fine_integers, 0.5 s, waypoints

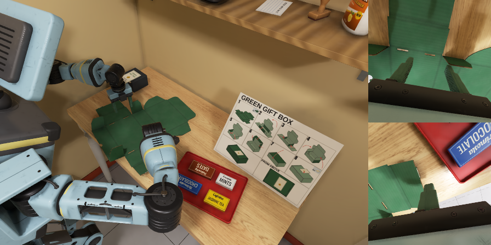R 450 -267 57, 0 0 -100, -23 -97 0, 0. L 555 112 77, 0 1 -100, 97 -24 0, 72. Base. Camera 122 -731 902, 50 47 -72, 69 -72 0
44982,-26707,5659,31187,-3707,64,0,55539,11165,7728,-24631,-19381,-102,7154,0,0,0

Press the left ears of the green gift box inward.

41412,-17547,10431,31188,-3482,656,18,62229,10941,6994,-24204,-20016,-53,9036,1,18,-1
